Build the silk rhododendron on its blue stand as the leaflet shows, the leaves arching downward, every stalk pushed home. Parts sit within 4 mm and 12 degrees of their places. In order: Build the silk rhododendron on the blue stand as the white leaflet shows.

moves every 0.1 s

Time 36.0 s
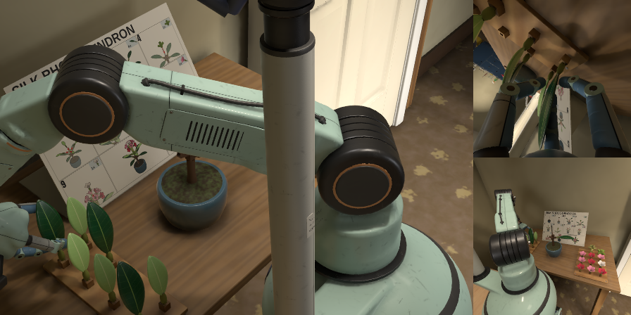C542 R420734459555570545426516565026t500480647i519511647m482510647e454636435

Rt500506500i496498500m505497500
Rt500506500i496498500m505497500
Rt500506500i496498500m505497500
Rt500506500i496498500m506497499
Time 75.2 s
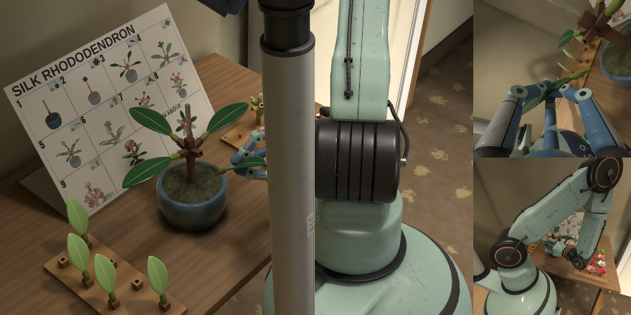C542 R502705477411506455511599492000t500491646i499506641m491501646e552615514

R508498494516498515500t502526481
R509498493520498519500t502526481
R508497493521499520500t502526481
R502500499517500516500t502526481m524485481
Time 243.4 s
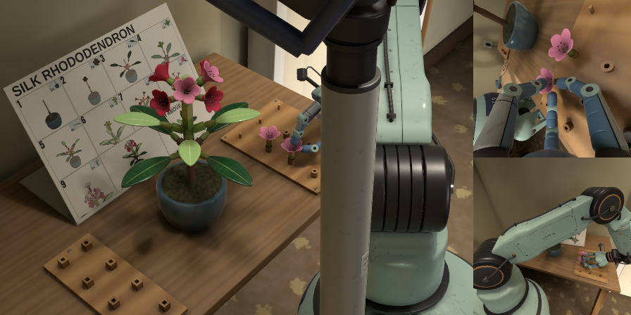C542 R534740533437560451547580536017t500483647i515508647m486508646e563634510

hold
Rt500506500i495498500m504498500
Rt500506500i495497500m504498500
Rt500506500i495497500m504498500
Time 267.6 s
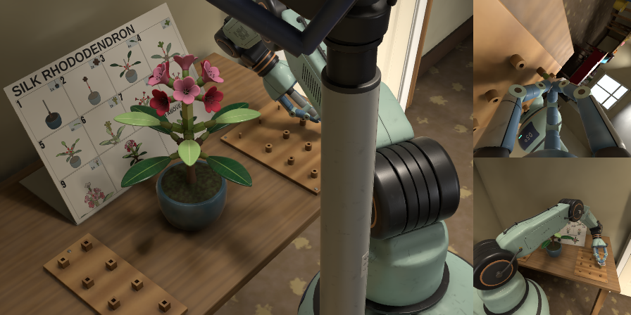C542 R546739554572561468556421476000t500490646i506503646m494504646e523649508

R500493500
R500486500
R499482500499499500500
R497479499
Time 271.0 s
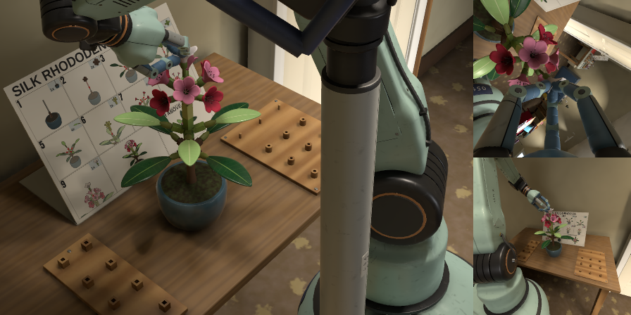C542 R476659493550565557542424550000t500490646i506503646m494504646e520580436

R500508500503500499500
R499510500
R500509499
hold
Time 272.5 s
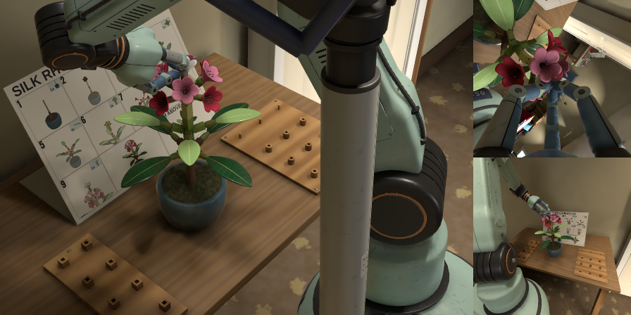C542 R476666493553561559539420546000t500490646i506503646m494504646e514583437

Rt500507497i492495495m509495495
R500499500t500502499i497498498m503498498
Rt500499500i501500500m499500500
Rt500497500i503501500m497501500
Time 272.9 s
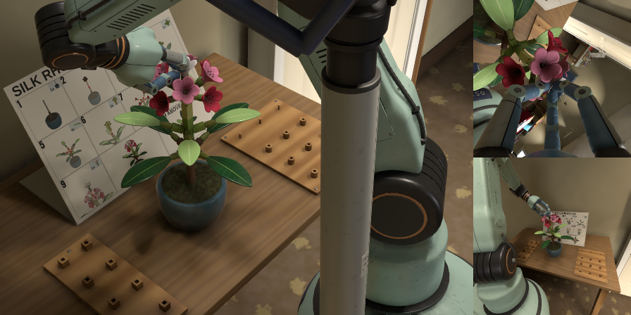C542 R476666493553561559539420546003t500488647i507504646m493505646e514582437

Rt500495500i504502500m496502500
Rt500484499i514508500m486508500
Rt500487500i515508501
Rt500493500i513507501m488506501
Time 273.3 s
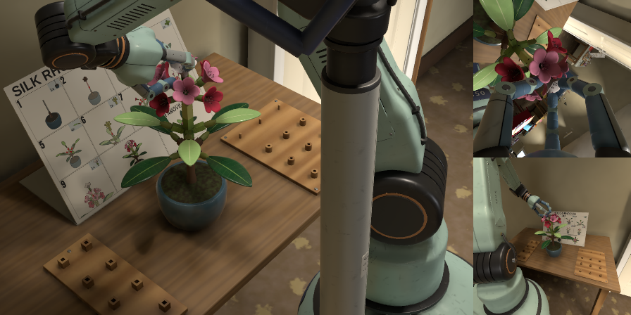C542 R476666493553561559539420546029t500474646i518511646m482511646e514582437

Ri509504500m492504500
Ri506503500m494502500
Ri502501500m498501500
Ri499499501m501499501
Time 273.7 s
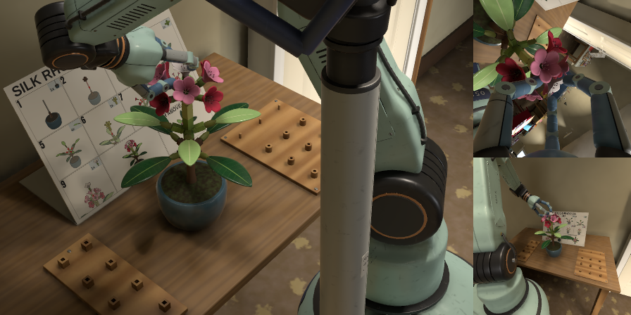C542 R476666493553561559539421546038t500474647i525514646m476514646e514582437

Ri498499500
Ri498499500m502499500
hold
hold
R497497497
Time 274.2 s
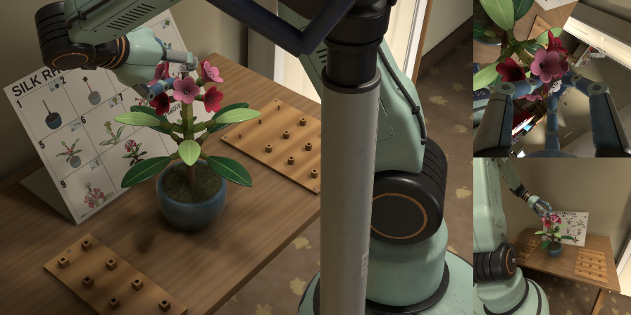C542 R476666493553561559539421546035t500474647i523513647m478513647e514582437

R494494493
R491494490
R489494487
R487490486498501501500
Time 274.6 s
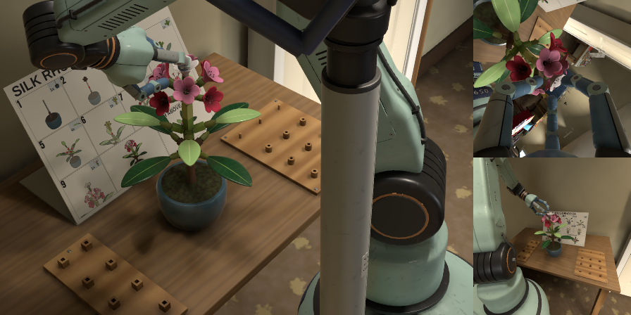C542 R472663489553561559539421546035t500474647i523513647m478513647e513583435

R486482486496501502500
R488472493489502508500
R490464500481502515500
R492462505480500518500
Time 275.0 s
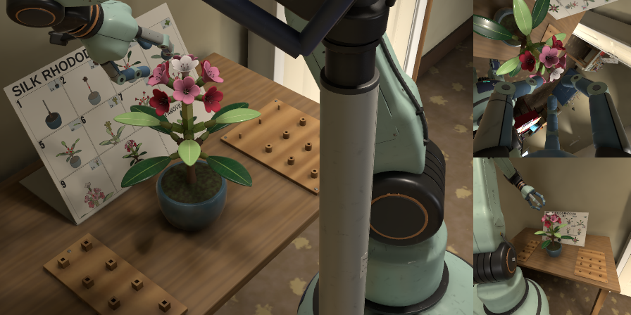C542 R466652485546576547549435557035t500474647i522513647m478513647e518580435

R493465505484499517500
R495476503490499511500
R497487502495499506500
R499495501
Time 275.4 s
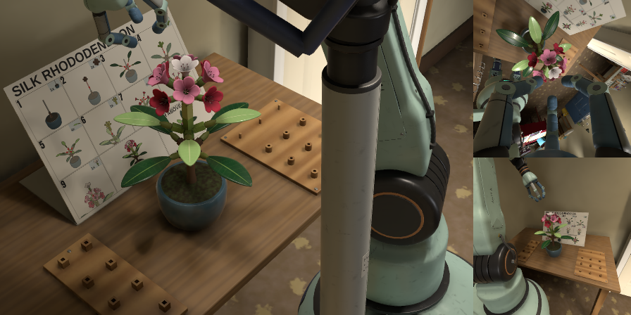C542 R463642486530589533558455568035t500474647i522513647m478513647e526577436

hold
R500500500500500500500
hold
hold
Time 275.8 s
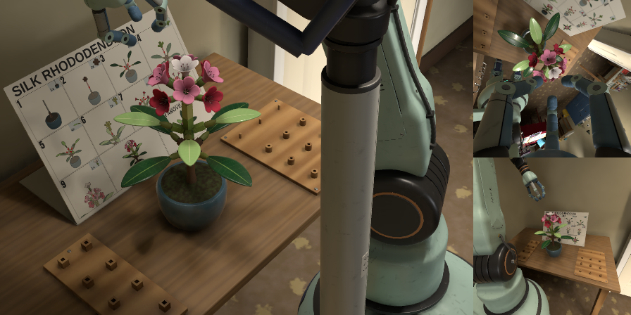C542 R463642486530590533558456568035t500474647i522513647m478513647e526577436

hold
hold
hold
hold
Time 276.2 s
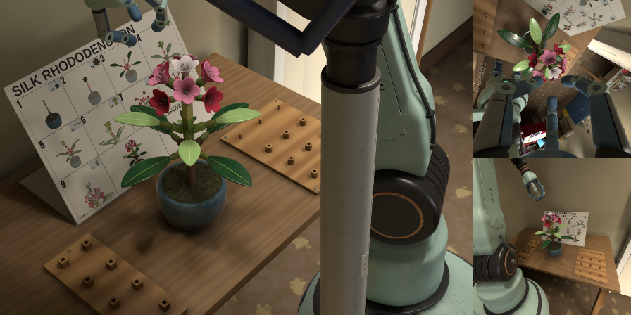C542 R463642486530590533559455568035t500474647i522513647m478513647e526577436

done
